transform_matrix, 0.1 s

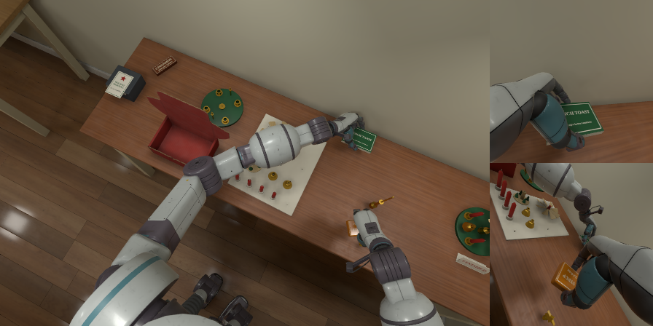R 629 -192 977, 15 -14 -98, 71 71 1, 32, tips 22 21 153, 22 92 155, 9 56 78. L 962 -6 881, 18 -65 -73, -97 -26 -1, 53, tips 22 -8 153, 21 -107 154, 9 -54 81. Base. Camera 301 49 2057, 23 19 -96, 64 -77 0
right matrix: -0.692 0.705 0.151 0.629 0.692 0.709 -0.135 -0.192 -0.203 0.011 -0.979 0.977; gripper: 0.032; thumb: 0.022 0.021 0.153; index: 0.022 0.092 0.155; middle: 0.009 0.056 0.078
left matrix: 0.185 -0.966 0.183 0.962 -0.711 -0.260 -0.654 -0.006 0.679 -0.009 -0.734 0.881; gripper: 0.053; thumb: 0.022 -0.008 0.153; index: 0.021 -0.107 0.154; middle: 0.009 -0.054 0.081
base: 0.000 0.000 0.000

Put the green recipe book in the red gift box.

right matrix: -0.692 0.706 0.151 0.629 0.692 0.709 -0.137 -0.192 -0.204 0.010 -0.979 0.978; gripper: 0.017; thumb: 0.023 0.038 0.150; index: 0.024 0.075 0.152
left matrix: 0.157 -0.975 0.157 0.919 -0.718 -0.222 -0.660 0.001 0.678 -0.009 -0.735 0.902; gripper: 0.037; thumb: 0.023 -0.029 0.152; index: 0.023 -0.086 0.154; middle: 0.009 -0.055 0.079
